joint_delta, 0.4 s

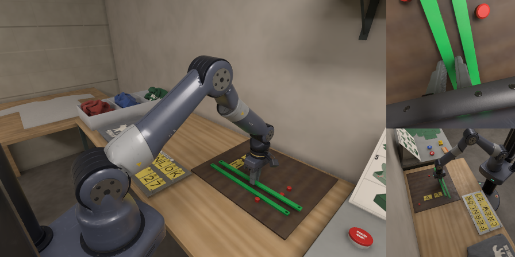R joints 31 63 66 0 51 83, 533 -287 39, -1 0 -100, -92 40 1, 17. Torso joints 549. Base. Camera -200 -370 625, 80 40 -45, 44 -90 -1

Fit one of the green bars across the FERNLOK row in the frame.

R435414603500484565491 B500500500
